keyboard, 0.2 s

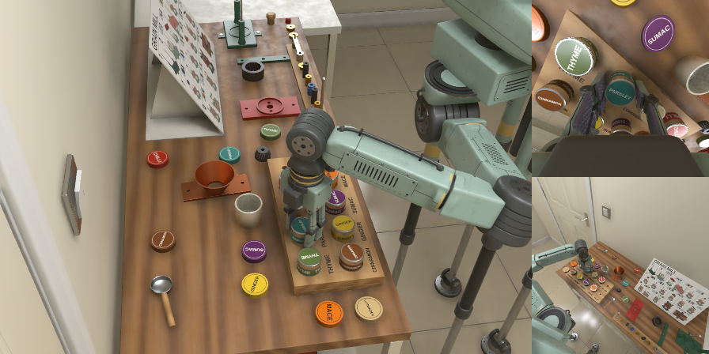R 81 903 787, -1 100 0, -74 -1 67, 44. Base. Camera 1817, 1 70 72, 100 -1 0

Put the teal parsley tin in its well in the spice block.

> d1 f4 x9
